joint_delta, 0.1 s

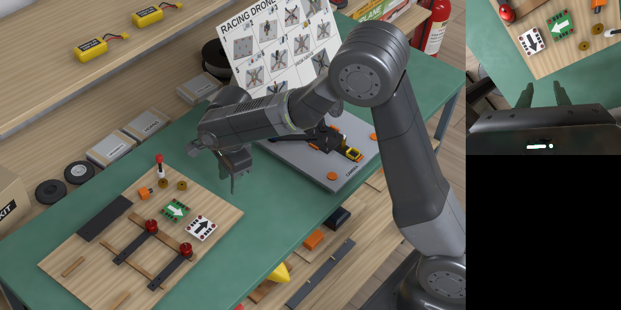R joints -18 38 87 0 54 -57, 550 88 970, 1 0 -100, 96 -27 1, 41. Torso joints 497. Base. Camera -73 733 2004, 47 -50 -73, -72 -70 1

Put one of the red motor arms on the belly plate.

R442506490503506501501 B500500500
